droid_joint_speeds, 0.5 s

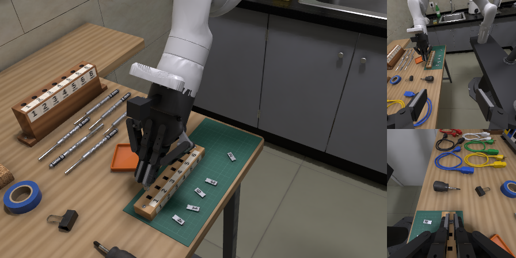R joints 3 44 -21 83 -37 44 94, 593 21 85, 5 67 -74, 100 -7 0, 7. L joints -53 19 -23 99 -38 91 135, 403 322 254, 4 -79 -61, -99 5 -13, 85. Camera 323 322 532, 37 -64 -67, -88 -47 -5

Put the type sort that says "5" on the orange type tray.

[-0.09, 0.23, 0.14, -0.50, 0.08, 0.38, 0.01, 0.92, 0.00, 0.00, 0.00, 0.00, 0.00, 0.00, 0.00, 0.00]
